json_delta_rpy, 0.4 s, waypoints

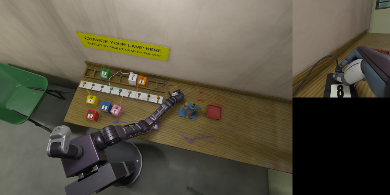R 213 -781 128, 60 -43 -68, -45 -88 16, 2, tips 15 28 104, 14 49 105, 5 38 53, -9 36 47, -18 35 42. Base. Camera -154 -293 1387, 34 -16 -93, -46 -89 -1

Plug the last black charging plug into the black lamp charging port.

{"arm": {"position": {"x": -1.0, "y": 1.0, "z": -13.9}, "rotation": {"roll": -2.2, "pitch": 0.7, "yaw": 0.0}, "grip": 0.00, "thumb": {"thumb_x": 0.1, "thumb_y": 24.0, "thumb_z": -11.0}, "index": {"index_x": 4.5, "index_y": -23.8, "index_z": -11.9}, "middle": {"middle_x": 0.0, "middle_y": 0.0, "middle_z": 0.1}, "ring": {"ring_x": -0.2, "ring_y": 0.2, "ring_z": -0.3}, "little": {"little_x": 0.6, "little_y": -0.7, "little_z": 0.6}}, "base": {"forward": 0.0, "left": 0.1, "turn_left": 0.0}}
